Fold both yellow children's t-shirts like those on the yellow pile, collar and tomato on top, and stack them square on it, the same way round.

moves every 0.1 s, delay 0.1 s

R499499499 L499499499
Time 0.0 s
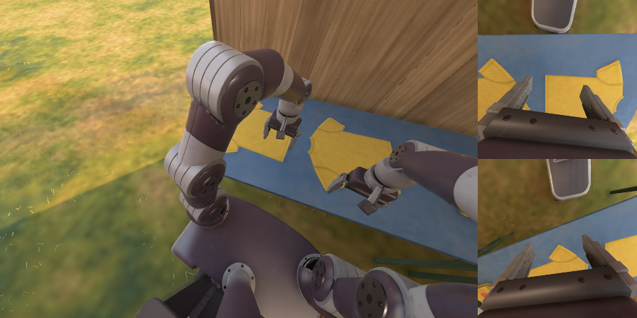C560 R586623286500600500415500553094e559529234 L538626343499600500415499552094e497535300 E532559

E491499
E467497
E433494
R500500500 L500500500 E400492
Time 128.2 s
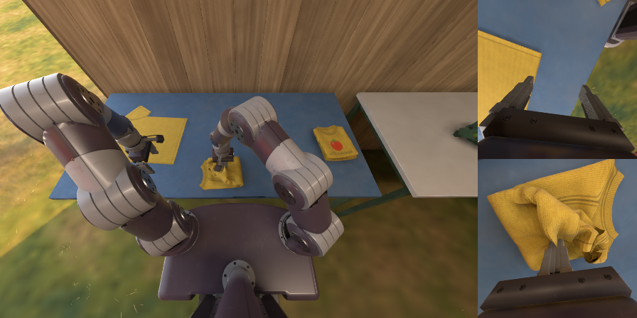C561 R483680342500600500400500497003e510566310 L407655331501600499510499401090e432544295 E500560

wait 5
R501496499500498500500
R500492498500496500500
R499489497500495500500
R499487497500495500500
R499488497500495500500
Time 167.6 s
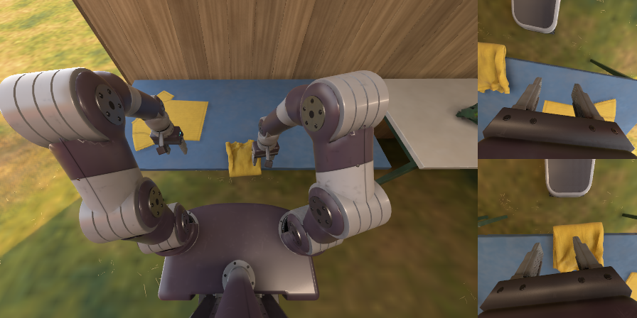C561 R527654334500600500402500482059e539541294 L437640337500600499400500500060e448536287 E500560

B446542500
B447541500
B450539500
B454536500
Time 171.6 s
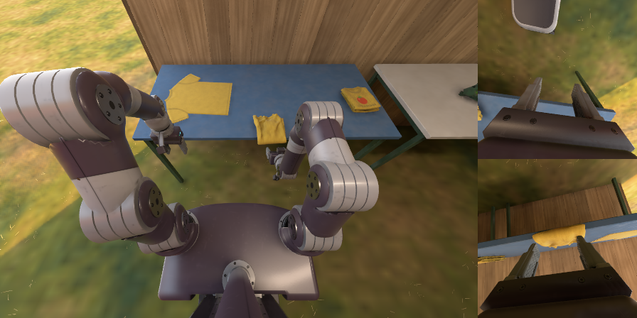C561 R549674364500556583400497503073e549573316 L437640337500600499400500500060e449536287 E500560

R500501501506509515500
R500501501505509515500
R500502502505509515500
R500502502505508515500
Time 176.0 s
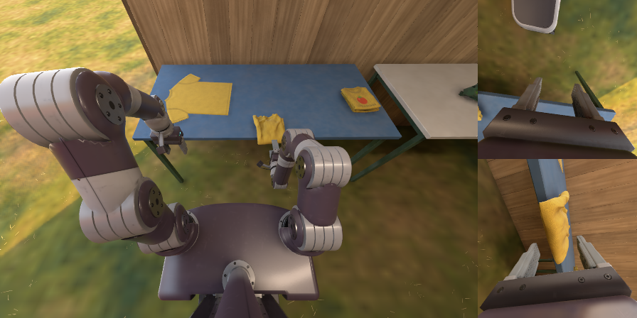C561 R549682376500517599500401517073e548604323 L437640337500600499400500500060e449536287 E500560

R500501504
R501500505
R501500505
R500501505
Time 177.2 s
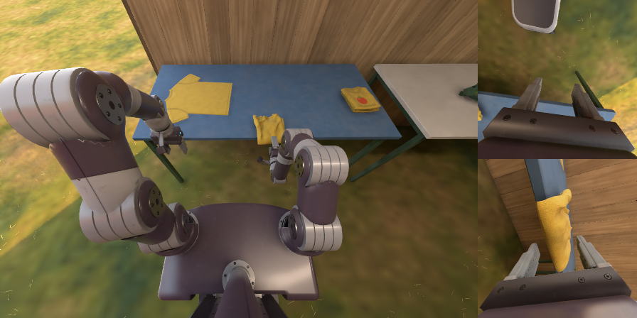C561 R549684383500517599500401517073e549605324 L437640337500600499400500500060e449536287 E500560

R500501504
R500501504
R500500505
R501500505
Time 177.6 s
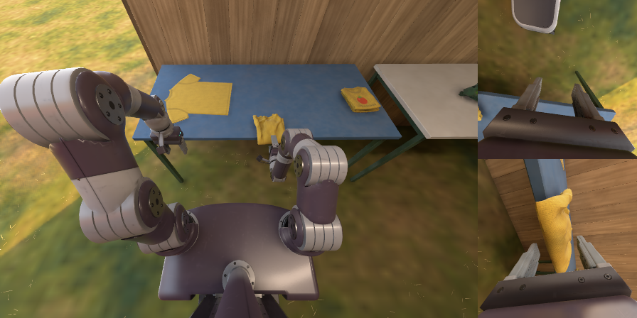C561 R549684385500517599500401517073e549606325 L437640337500600499400500500060e449536287 E500560

R501500504
R500501504
R500501505
R500500504
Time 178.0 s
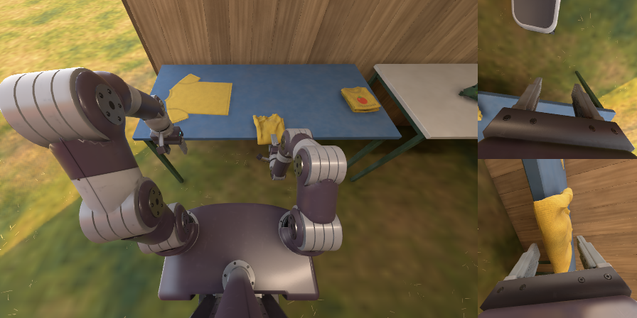C561 R549685388500517599500401517073e549607325 L437640337500600499400500500060e449536287 E500560

hold
hold
R500499499500500500486
hold
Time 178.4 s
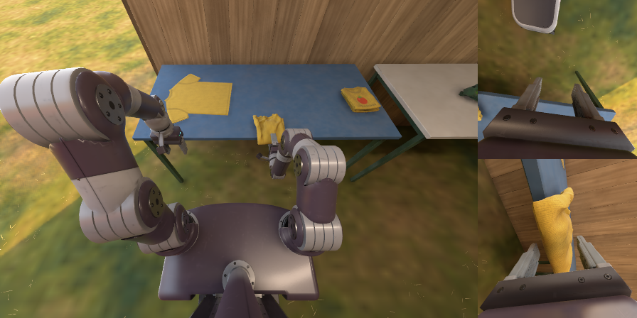C561 R549685389500517598500402517060e549607326 L437640337500600499400500500060e449536287 E500560

R500499500500500500485
hold
hold
R501499499500500500485
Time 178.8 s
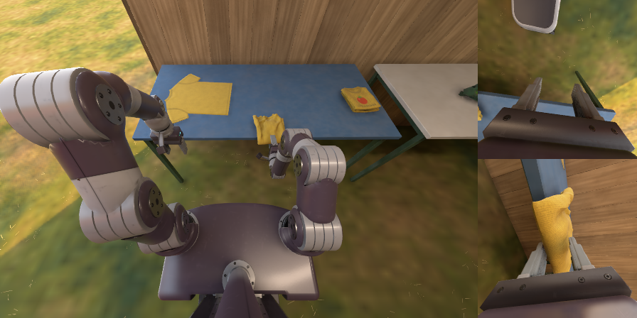C561 R549685389500517598500402517045e549607326 L437640337500600499400500500060e449536287 E500560

hold
hold
R500500499500500500490
R500499499500500500490
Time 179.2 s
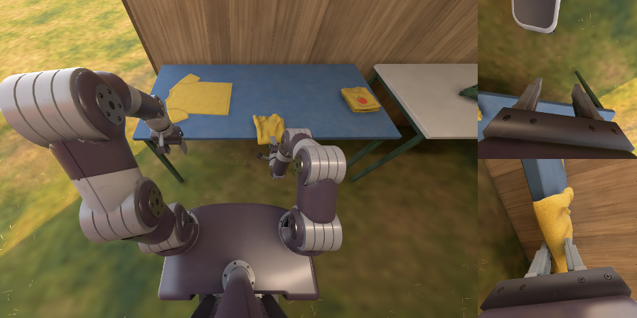C561 R549685389500517598500402517020e549607326 L437640337500600499400500500060e449536287 E500560

R500499499500500500492
hold
R500499499500500500494
R500499499500500500494
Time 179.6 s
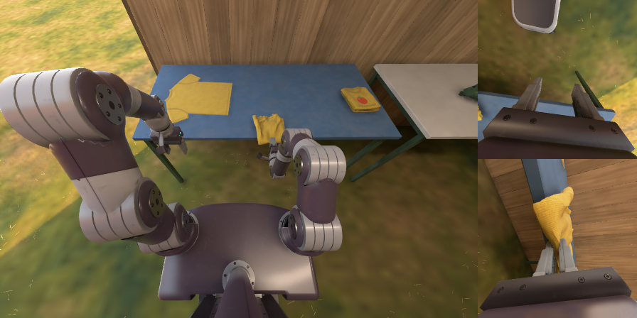C561 R549685389500518598500402518007e549607326 L437640337500600499400500500060e449536287 E500560

hold
hold
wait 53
R500494500497500501500
R500489500494500501500
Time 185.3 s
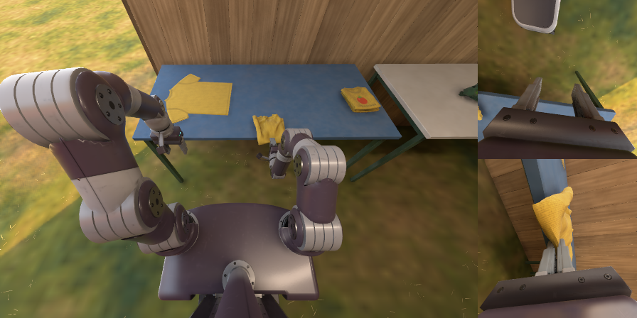C561 R549684389500519598500402519007e549605325 L437640337500600499400500500060e449536287 E500560

R500487500492500500500
R500487500492500500500
R500487500492500500500
R500486500492500500500
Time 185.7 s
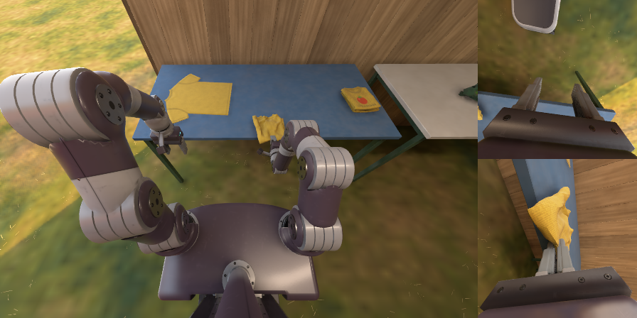C561 R549679389500531595500405531007e549593324 L437640337500600499400500500060e449536287 E500560

R500486500492500500500
R500486500492500500500
R500484501491500500500
R500481502489500500500
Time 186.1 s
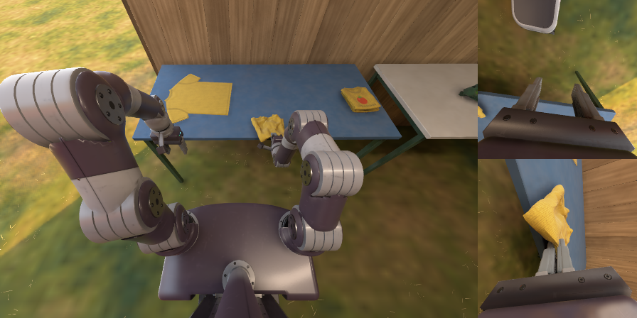C561 R549673389500543590500410543007e549581322 L437640337500600499400500500060e449536287 E500560

R500479502488500500500
R500479501488500501500
R500479501488500501500
R501479502488500500500
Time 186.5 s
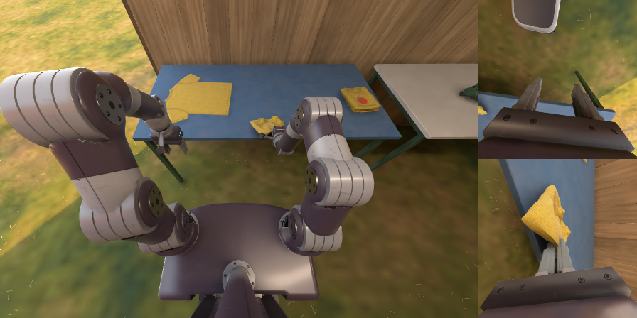C561 R549664390500558581501419558007e549567317 L437640337500600499400500500060e449536287 E500560

R501479502489500500500
R500479501489500500500
R500480500488500500500
R500481499487499500500
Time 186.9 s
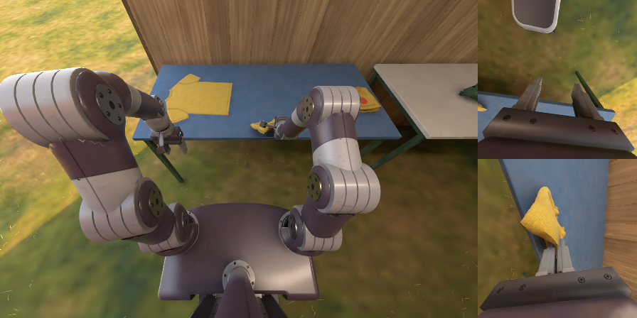C561 R549656391500571570500430571007e549557312 L437640337500600499400500500060e449536287 E500560

R500482498488500500500
R500482497488500500500e500483500 Le500501500
R500482498488500500500
R500483498487500500500
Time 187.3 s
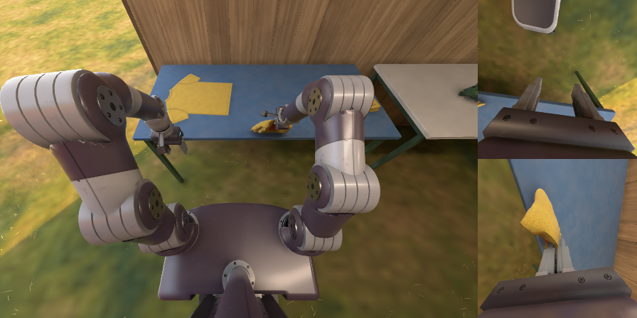C561 R549649391500583556500444583007e549551310 L437640337500600499400500500060e449537287 E500560

R500483498487500501500
R500482497488500501500
R500482493490500500500
R500482489491500500500
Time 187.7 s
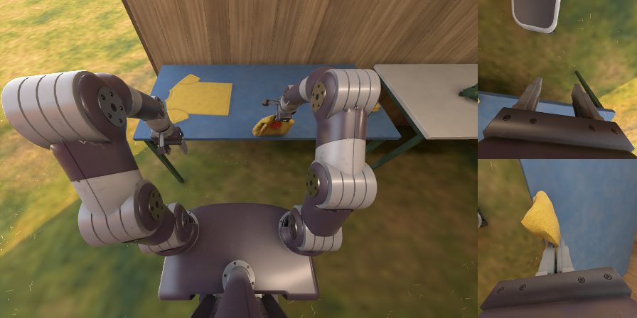C561 R549641389500591541500459591007e549548309 L437640336500600499400500500060e449537286 E500560

R500482487491500500500
R500482487491500500500
R500482488491500500500
R500482488492500500500
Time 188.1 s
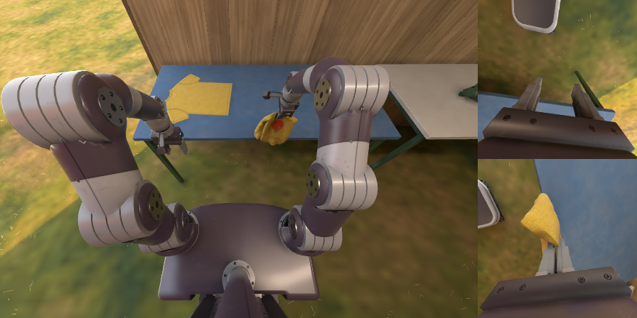C561 R549634384500596529500471596007e549545307 L437640337500600499400500500060e449537287 E500560

R500487485493500500500
R500490482494500500500
R500492480494500500500
R500492480494500500500
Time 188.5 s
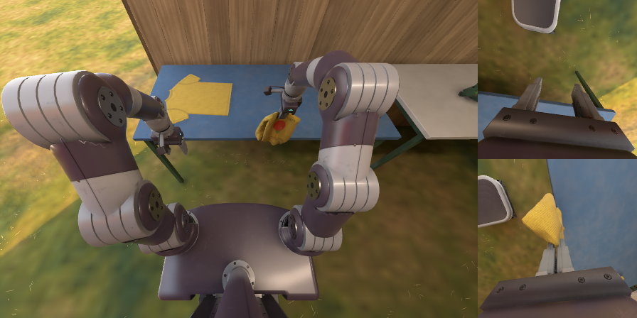C561 R549629377500598520501480598007e549543303 L437640337500600499400500500060e449537287 E500560

R500492480494500500500
R500492481495500500500
R500492481495500500500
R500493481494500500500
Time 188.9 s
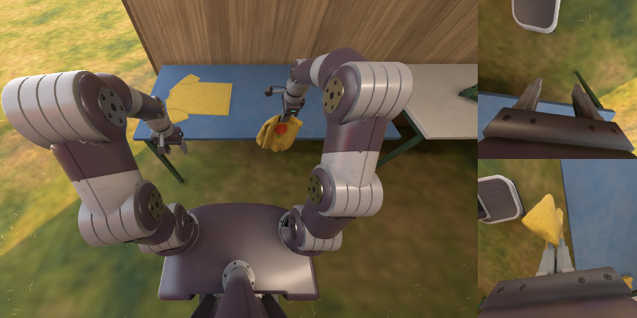C561 R549626369500599512501488599007e549540299 L437640337500600499400500500060e449537287 E500560

R500495488
hold
hold
hold
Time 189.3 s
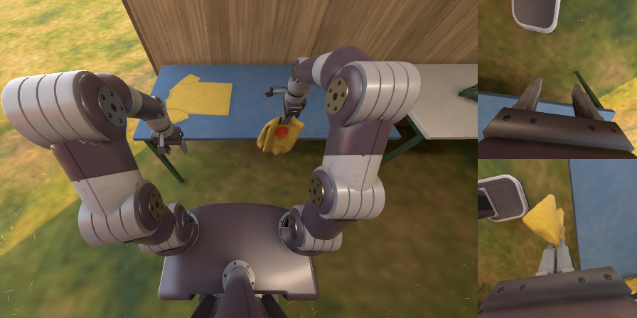C561 R549625366500600509501491600007e549539298 L437640337500600499400500500060e449537287 E500560

hold
hold
hold
hold
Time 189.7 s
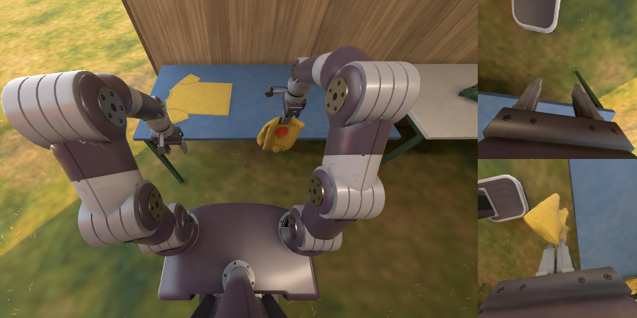C561 R549625366500600509501491600007e549539298 L437640337500600499400500500060e449537287 E500560

hold
hold
hold
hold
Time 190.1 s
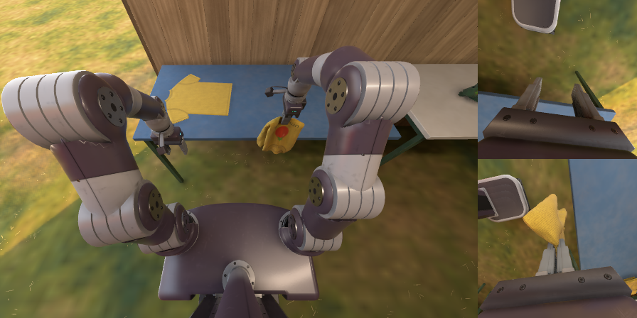C561 R549625366500600509501491600007e549539298 L437640337500600499400500500060e449537287 E500560

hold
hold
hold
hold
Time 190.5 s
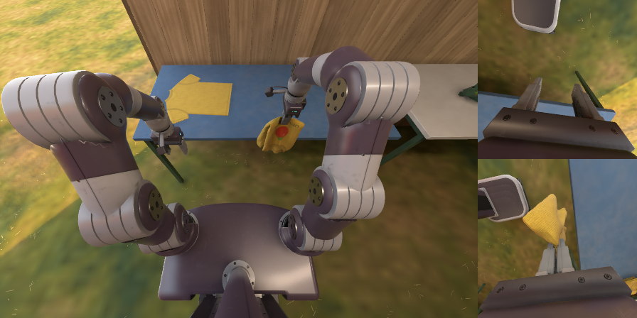C561 R549625366500600509501491600007e549539298 L437640337500600499400500500060e449537287 E500560

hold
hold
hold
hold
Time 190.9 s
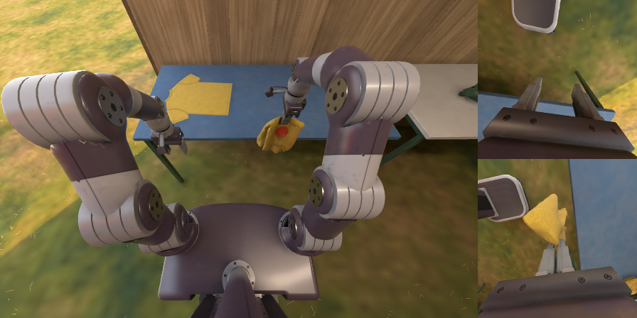C561 R549625366500600509501491600007e549539298 L437640337500600499400500500060e449537287 E500560

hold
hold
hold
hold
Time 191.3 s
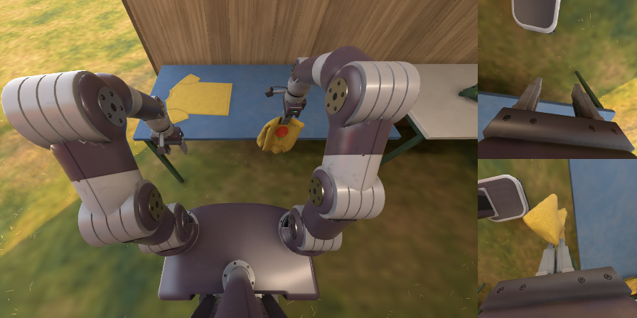C561 R549625366500600509501491600007e549539298 L437640337500600499400500500060e449537287 E500560

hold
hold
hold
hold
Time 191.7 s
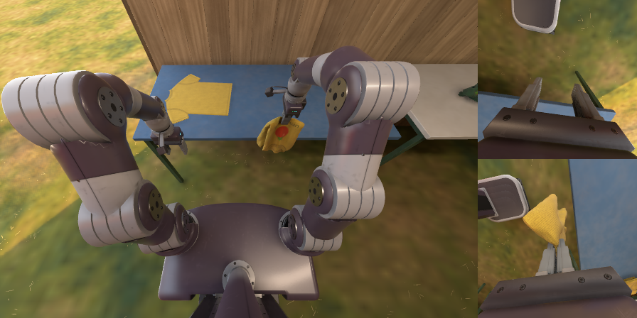C561 R549625366500600509501491600007e549539298 L437640337500600499400500500060e449537287 E500560

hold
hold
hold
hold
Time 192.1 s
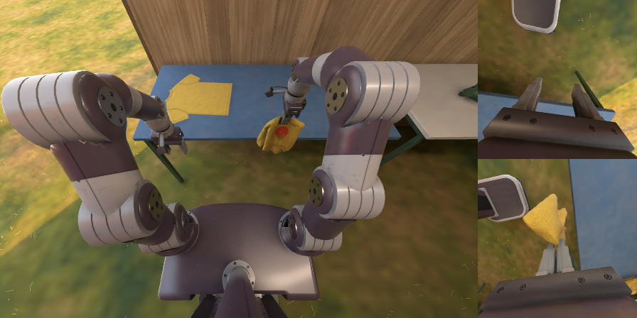C561 R549625366500600509501491600007e549539298 L437640337500600499400500500060e449537287 E500560

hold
R500499499500494500500
R500499499500488500500
R500499499500485499500
R500499499500483498500
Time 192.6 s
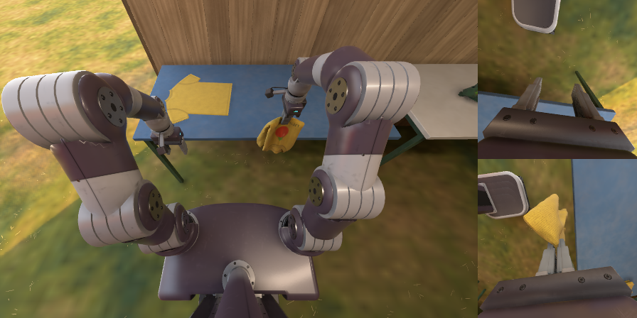C561 R549625366500600509486491599007e549539298 L437640337500600499400500500060e449537287 E500560

R500499499500480498500
R500499498500478498500
R500499498500476498500
R500499499500474498500
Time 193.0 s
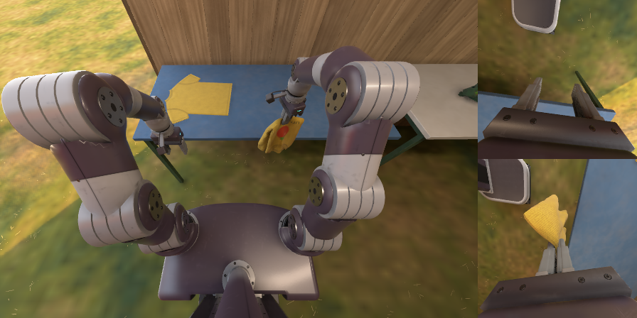C561 R549625366500600509459492591007e549539298 L437640337500600499400500500060e449537287 E500560

R500499499500473498500
R501499499500472498500
R501499499500470497500
R500499499500469497500
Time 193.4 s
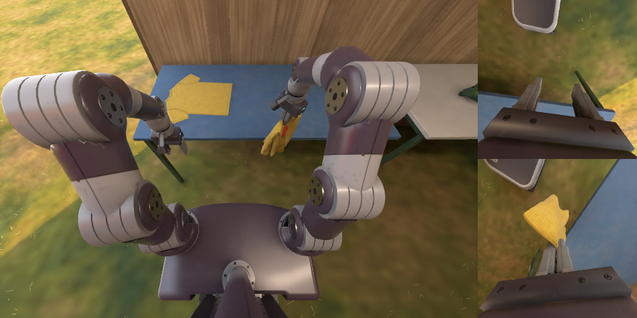C561 R549625366500600509422495562007e549540298 L437640337500600499400500500060e449537287 E500560

R500499499500468497500
R500499499501467498500
R500499499501467498500
R500499499500467497500
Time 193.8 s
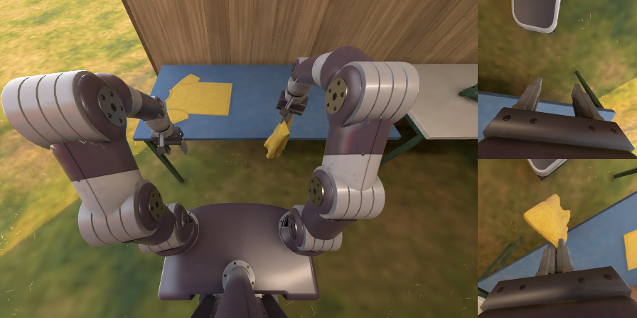C561 R549625366499600509403497524007e549539298 L437640337500600499400500500060e449537287 E500560

R500499499500466497500
R500499499500466497500
R500499499500467497500
R500499499501467497500
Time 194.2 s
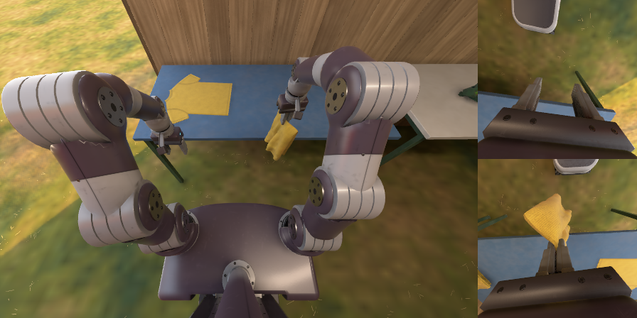C561 R549625366500600508405503468006e549540298 L437640337500600499400500500060e449537287 E500560

R500499499501468497500
R501499499500469497500
R500499499500470498500
R500499499500471498500
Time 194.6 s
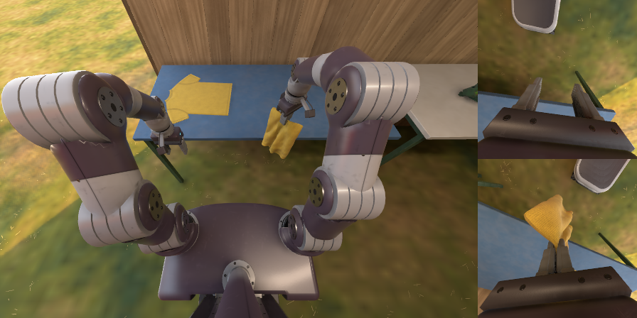C561 R549625366500600509427506432006e549540298 L437640337500600499400500500060e449537287 E500560

R500499499500472497500
R500499499501473497500
R500499499501475498500
R500498498500477498500
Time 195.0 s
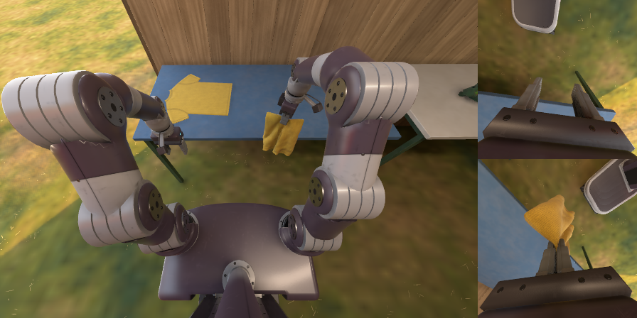C561 R549625366500600509461509408006e549540298 L437640337500600499400500500060e449537287 E500560

R501498499500479498500
R500499499500481499500
R500500499500484499500
R500499499500487499500
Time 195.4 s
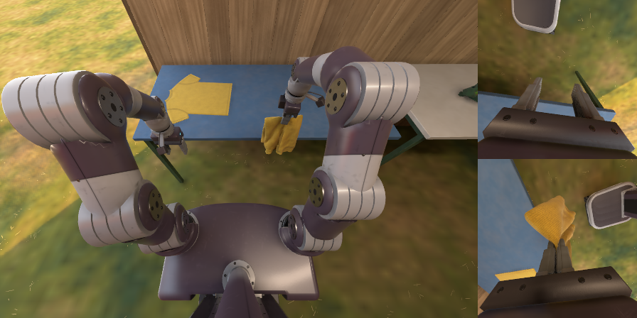C561 R549625366500600509490509401006e549540298 L437640337500600499400500500060e449537287 E500560

R500499499500493499500
hold
hold
hold
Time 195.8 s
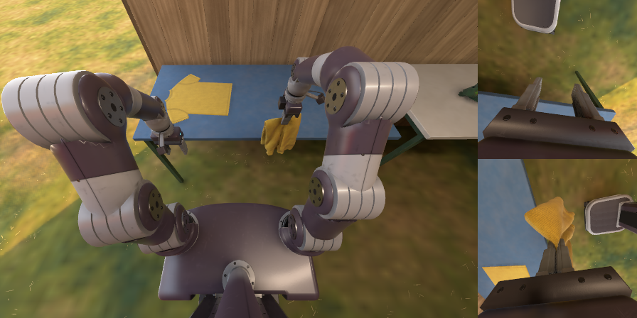C561 R549625366500600509499509400006e549540298 L437640337500600499400500500060e449537287 E500560

hold
hold
hold
hold
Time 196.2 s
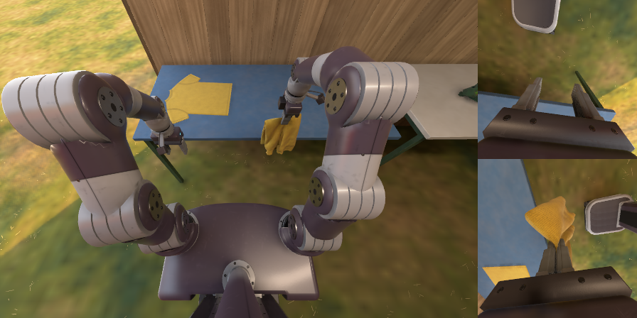C561 R549625366500600509499509400006e549540298 L437640337500600499400500500060e449537287 E500560

hold
hold
hold
R500499499500499500500
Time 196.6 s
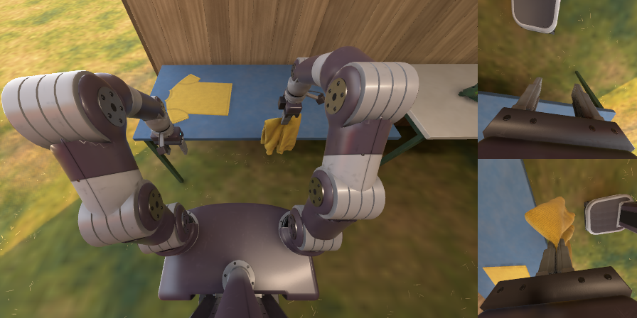C561 R549625366500600509499509400006e549540298 L437640337500600499400500500060e449537287 E500560

hold
hold
hold
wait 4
B501498500
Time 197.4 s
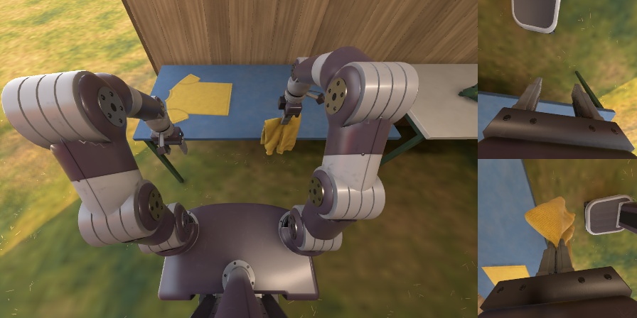C561 R549625366500600509500509400006e549540298 L437640337500600499400500500060e449537287 E500560

B503493501
B505487501
B506482502
B508476502
